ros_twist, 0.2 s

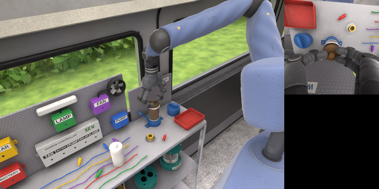R 588 -47 132, 0 0 -100, -1 100 0, 22, tips 0 -23 159, 15 21 160, -15 21 160. Camera -15 420 676, 70 -47 -54, -59 -80 -7

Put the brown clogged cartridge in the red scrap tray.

twist: {linear: {x: 0.002, y: -0.002, z: 0.002}, angular: {x: 0.00, y: 0.00, z: 0.00}}
gripper: {position: 0.015}
thumb: {thumb_x: 0.000, thumb_y: 0.025, thumb_z: -0.002}
index: {index_x: 0.000, index_y: -0.026, index_z: -0.004}
middle: {middle_x: 0.000, middle_y: -0.025, middle_z: -0.004}
